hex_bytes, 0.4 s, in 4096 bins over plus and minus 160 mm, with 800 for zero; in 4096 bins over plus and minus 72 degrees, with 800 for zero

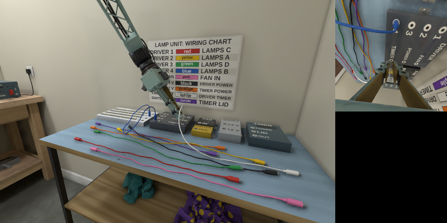R 54 227 711, 55 80 -23, 39 0 92, 12. Camera 1155, 0 29 96, 100 0 0

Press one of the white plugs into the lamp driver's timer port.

84B7FD869800800800FF6
